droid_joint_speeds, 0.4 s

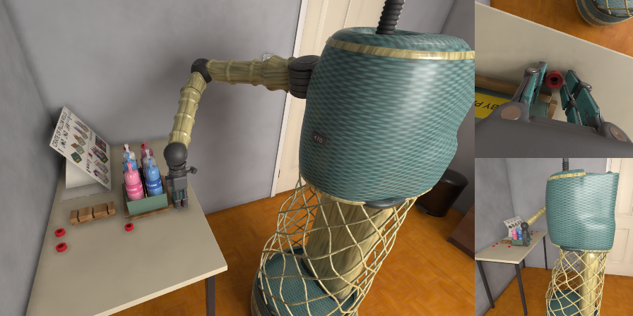R joints 74 69 74 121 67 67 -117, 540 -344 21, 1 0 -100, 9 100 0, 38. Torso joints 736. Base. Camera 743 433 737, -44 -72 -54, -87 49 5

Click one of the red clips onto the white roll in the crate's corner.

[0.00, 0.00, 0.00, 0.00, 0.00, 0.00, 0.00, 0.84, 0.000, 0.000, 0.000, 0.000]
